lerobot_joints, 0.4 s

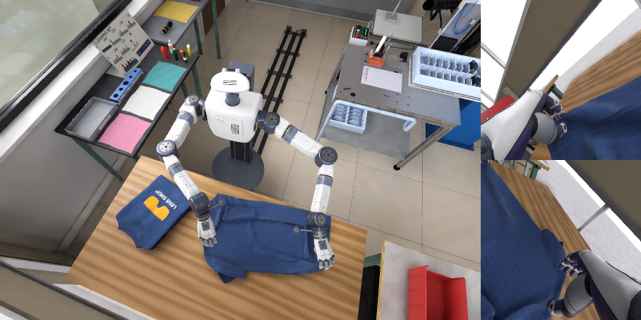R joints 95 4 -90 58 78 -59 27, 696 85 107, 0 0 -100, 86 52 1, 62, tips 15 8 124, 21 86 125, 4 86 125, -13 85 122, -28 88 109. L joints 75 72 -84 74 25 -30 65, 679 628 59, 44 29 -85, -80 -30 -52, 1, tips 16 -42 122, 21 -59 125, 4 -58 125, -13 -54 122, -27 -56 109. Torso joints 555. Base. Camera 894 296 1333, -45 -14 -88, -28 96 -1
{"right_j1.pos": 94.8, "right_j2.pos": 4.0, "right_j3.pos": -90.1, "right_j4.pos": 57.8, "right_j5.pos": 78.1, "right_j6.pos": -58.7, "right_j7.pos": 26.9, "right_grip.pos": 65, "right_thumb_x.pos": 15.0, "right_thumb_y.pos": 8.2, "right_thumb_z.pos": 124.3, "right_index_x.pos": 21.1, "right_index_y.pos": 85.6, "right_index_z.pos": 125.1, "right_middle_x.pos": 3.7, "right_middle_y.pos": 85.7, "right_middle_z.pos": 125.4, "right_ring_x.pos": -12.7, "right_ring_y.pos": 85.5, "right_ring_z.pos": 121.6, "right_little_x.pos": -27.7, "right_little_y.pos": 87.7, "right_little_z.pos": 109.3, "left_j1.pos": 74.6, "left_j2.pos": 72.5, "left_j3.pos": -84.1, "left_j4.pos": 74.3, "left_j5.pos": 24.6, "left_j6.pos": -29.6, "left_j7.pos": 65.1, "left_grip.pos": 1, "left_thumb_x.pos": 16.4, "left_thumb_y.pos": -41.9, "left_thumb_z.pos": 122.0, "left_index_x.pos": 21.4, "left_index_y.pos": -58.5, "left_index_z.pos": 125.3, "left_middle_x.pos": 3.5, "left_middle_y.pos": -57.7, "left_middle_z.pos": 124.7, "left_ring_x.pos": -12.5, "left_ring_y.pos": -54.0, "left_ring_z.pos": 121.7, "left_little_x.pos": -27.2, "left_little_y.pos": -56.1, "left_little_z.pos": 109.2, "t1.pos": 555.4, "forward.pos": 0.0, "left.pos": 0.0, "turn_left.pos": 0.0}

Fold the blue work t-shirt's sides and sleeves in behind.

{"right_j1.pos": 96.4, "right_j2.pos": 9.4, "right_j3.pos": -92.2, "right_j4.pos": 62.4, "right_j5.pos": 79.1, "right_j6.pos": -58.7, "right_j7.pos": 29.5, "right_grip.pos": 65, "right_thumb_x.pos": 15.0, "right_thumb_y.pos": 7.9, "right_thumb_z.pos": 124.3, "right_index_x.pos": 21.0, "right_index_y.pos": 85.8, "right_index_z.pos": 125.1, "right_middle_x.pos": 3.7, "right_middle_y.pos": 85.1, "right_middle_z.pos": 125.5, "right_ring_x.pos": -12.6, "right_ring_y.pos": 85.7, "right_ring_z.pos": 121.6, "right_little_x.pos": -27.7, "right_little_y.pos": 87.7, "right_little_z.pos": 109.3, "left_j1.pos": 79.1, "left_j2.pos": 67.1, "left_j3.pos": -88.4, "left_j4.pos": 71.9, "left_j5.pos": 25.8, "left_j6.pos": -29.7, "left_j7.pos": 64.4, "left_grip.pos": 0, "left_thumb_x.pos": 16.5, "left_thumb_y.pos": -51.8, "left_thumb_z.pos": 118.0, "left_index_x.pos": 20.7, "left_index_y.pos": -49.8, "left_index_z.pos": 122.3, "left_middle_x.pos": 3.7, "left_middle_y.pos": -54.4, "left_middle_z.pos": 123.4, "left_ring_x.pos": -12.5, "left_ring_y.pos": -54.2, "left_ring_z.pos": 121.2, "left_little_x.pos": -27.1, "left_little_y.pos": -56.0, "left_little_z.pos": 109.2, "t1.pos": 552.1, "forward.pos": 0.0, "left.pos": 0.0, "turn_left.pos": 2.9}
